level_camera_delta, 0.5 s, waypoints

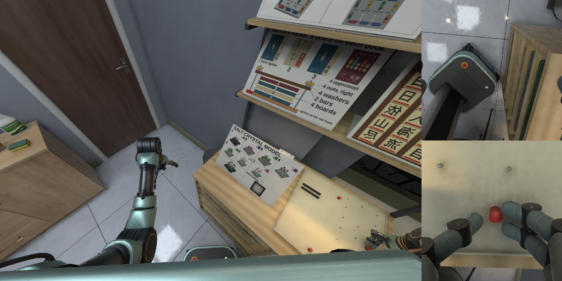R 730 809 47, 0 100 0, 61 0 80, 17, tips 0 -17 145, 12 17 146, -12 17 146. L -233 654 335, 0 100 0, 65 0 76, 126, tips 0 75 145, 12 -74 147, -12 -74 147. Base. Camera 1619, 0 76 66, 100 0 0

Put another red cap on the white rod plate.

R500507500500500500488t500507501i500494501m500494501 L500500500500500500500 B500501500
